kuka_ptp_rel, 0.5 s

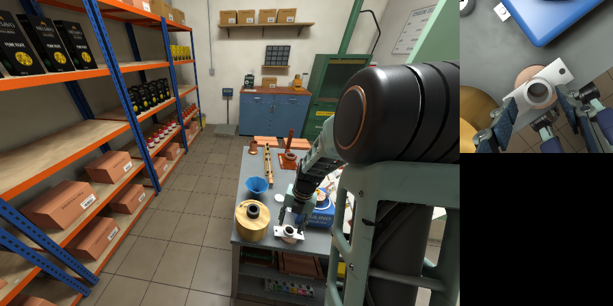R joints -15 19 -18 124 8 39 9, 414 -9 883, -1 -1 -100, -30 -95 1, 58. Torso joints 310. Base. Head 12 33. Camera 7 154 1466, 82 18 -55, 22 -98 0

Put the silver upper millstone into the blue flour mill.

PTP_REL {A1 0.50, A2 1.10, A3 0.60, A4 0.28, A5 0.31, A6 -1.33, A7 -1.87}
